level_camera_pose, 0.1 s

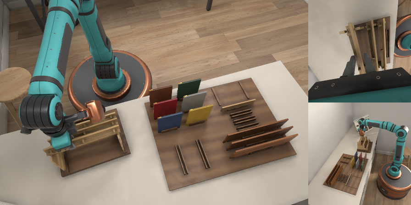R -293 740 278, 0 100 1, -34 -1 94, 26. Base. Camera 930, -1 86 50, 100 1 0
R427685319500600501466499594026 B500500500

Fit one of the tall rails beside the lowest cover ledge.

R427682320500600501466499594026
